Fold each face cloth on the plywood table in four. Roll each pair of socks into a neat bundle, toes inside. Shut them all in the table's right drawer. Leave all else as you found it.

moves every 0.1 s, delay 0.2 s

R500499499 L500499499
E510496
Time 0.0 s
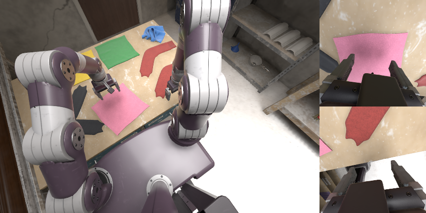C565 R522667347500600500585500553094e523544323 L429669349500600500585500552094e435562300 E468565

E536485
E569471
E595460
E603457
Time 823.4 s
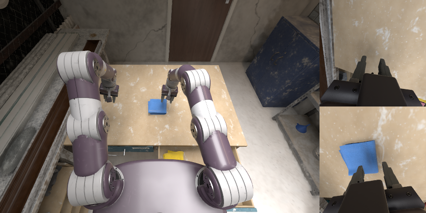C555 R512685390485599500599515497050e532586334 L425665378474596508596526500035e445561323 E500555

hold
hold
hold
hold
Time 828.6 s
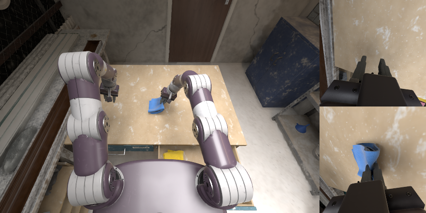C555 R504690393457590503590543494010e536593338 L425665380474596508596526500035e445562325 E500555

R502473484500498504500
R507477476500498503500
R511483471500498503500
R513490470499497502500
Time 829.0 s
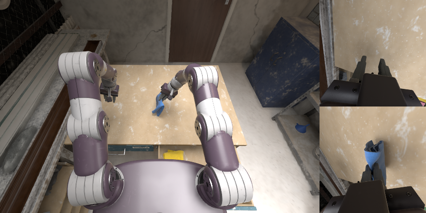C555 R502678389450586503586550495010e538581335 L425665380474596508596526500035e445562325 E500555

R514495470
R515498471499498501500
R516499471
R518500471500498500500
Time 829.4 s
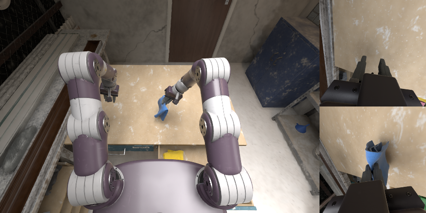C555 R507673377447585502585553497010e541570330 L425665380474596508596526500035e445562325 E500555

R519500471
R519499471499498500500
R515499476
R512500482
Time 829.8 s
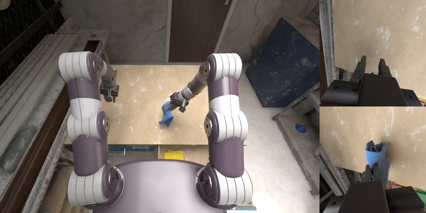C555 R515673365447585502585553499010e546564327 L425665380474596508596526500035e445562325 E500555

R506500490500499500500
hold
hold
R500499499
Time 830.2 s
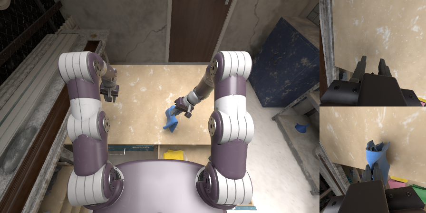C555 R520673357447585500585553500010e549561325 L425665380474596508596526500035e445562325 E500555

hold
hold
hold
hold
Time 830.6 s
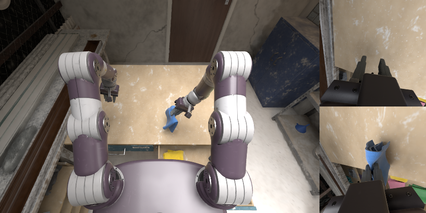C555 R520673357447585500585553500010e549561325 L425665380474596508596526500035e445562325 E500555

B495496500
B484488500
B472480500
B463473499
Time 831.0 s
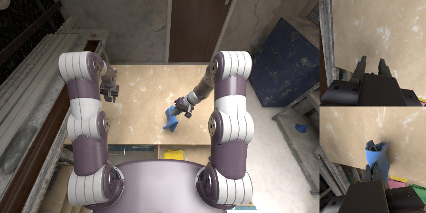C555 R520673357448585500585552500010e550561324 L425666379474596508597526500035e446562324 E500555

B456468499
B453465499
B454466499
B458469500
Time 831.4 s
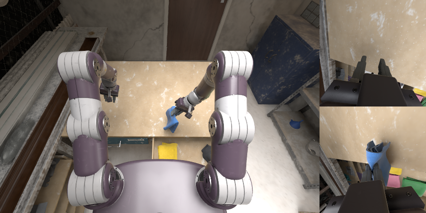C555 R520673357447585500585553500010e550561324 L425665379474596508596526500035e446561324 E500555

B465474500
B475481500
B486490499
hold
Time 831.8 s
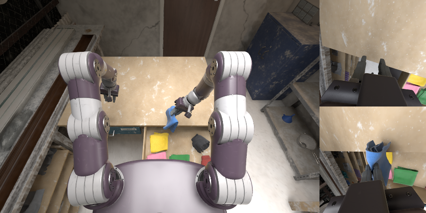C555 R519673358447585500585553500010e548562326 L424665380473596508596527500035e444562326 E500555

hold
hold
hold
hold
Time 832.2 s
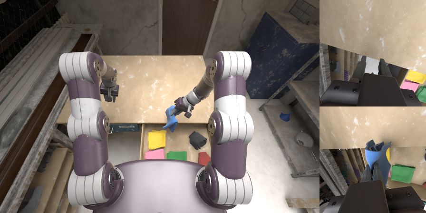C555 R519673358447585500585553500010e549562325 L424665380474596508596526500035e445562325 E500555

hold
hold
hold
hold
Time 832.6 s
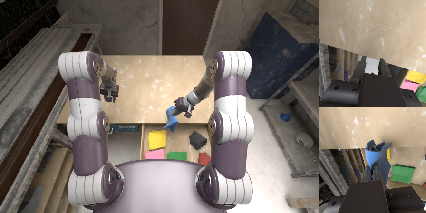C555 R519673357447585500585553500010e549561325 L425665380474596508596526500035e445562325 E500555

hold
hold
hold
hold
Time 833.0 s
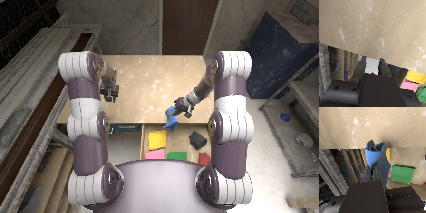C555 R520673357447585500585553500010e549561325 L425665380474596508596526500035e445562325 E500555

hold
hold
hold
hold
hold
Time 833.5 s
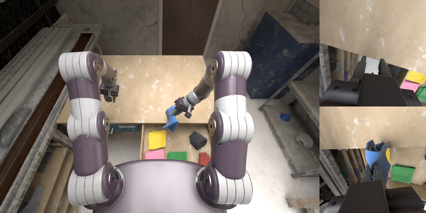C555 R520673357447585500585553500010e549561325 L425665380474596508596526500035e445562325 E500555

R500500491
R500501483
R499502476
R499504472500499501500
R499507474
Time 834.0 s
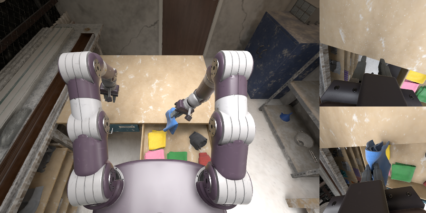C555 R519673353447585500585553500010e549561324 L425665380474596508596526500035e445562325 E500555

R499511480500499501500
R497518485
R497525488500500501500
R497528492500500501500
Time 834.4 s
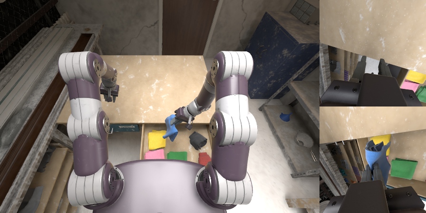C555 R519678343446584500584554501010e549561324 L425665380474596508596526500035e445562325 E500555

R497528495
R496528497
R496527499
R495527500
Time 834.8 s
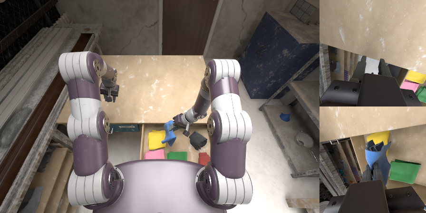C555 R517690340446584499584554501010e548571330 L425665380474596508596526500035e445562325 E500555

R495526500
R495526501
R497526502
R506522501
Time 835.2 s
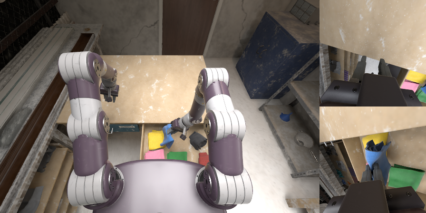C555 R515703340446584499584554501010e546583335 L425665380474596508596526500035e445562325 E500555

R515516500501500499500
R519508499
R517503499
R510500499
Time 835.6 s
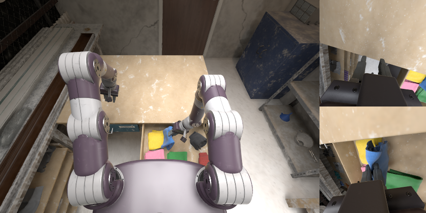C555 R518712341446584499584554501010e548593337 L425665380474596508596526500035e445562325 E500555

hold
R500499499
hold
hold
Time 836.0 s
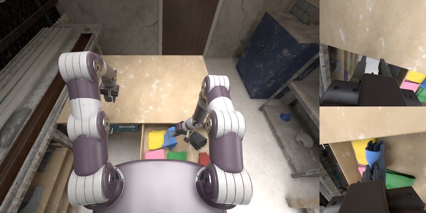C555 R522712341447585500585553501010e552594337 L425665380474596508596526500035e445562325 E500555

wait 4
R503501499
R507503499
R512506500
R515507500
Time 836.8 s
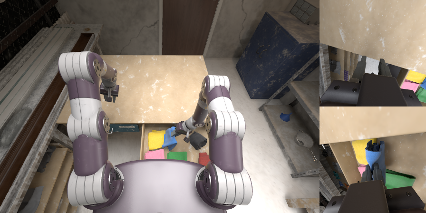C555 R522713341447585500585553501010e553594337 L425665380474596508596526500035e445562325 E500555

R513506499
R509504499
R504502499
hold
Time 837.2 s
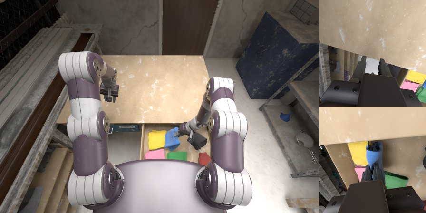C555 R528716341446584500584554501010e558597337 L425665380474596508596526500035e445562325 E500555

R500499499
hold
hold
hold
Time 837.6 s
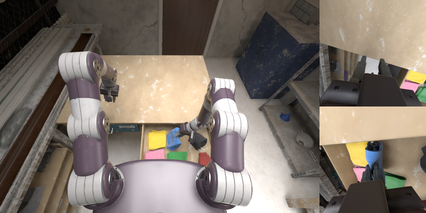C555 R529716341447585500585553501010e559598337 L425665380474596508596526500035e445562325 E500555

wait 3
R504501499500500499500
R508504499
R512508499500500498500
R514512500501500496500
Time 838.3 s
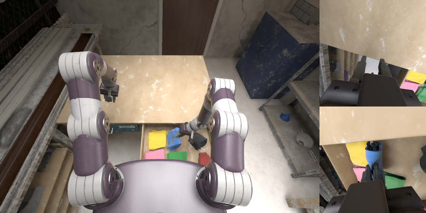C555 R529717341447585500585553501010e559598337 L425665380474596508596526500035e445562325 E500555

R514513499501500495500
R514514499500500494500
R513515500500500493500
R512517500500499492500
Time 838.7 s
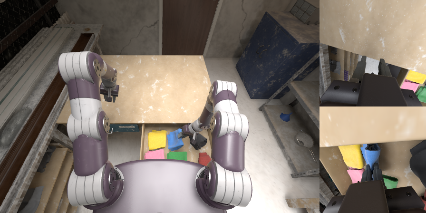C555 R535722341451587500587549501010e562601337 L425665380474596508596526500035e445562325 E500555

R510517499501499491500
R507517499501500491500
R504514499500500492500
R503510500500500494500
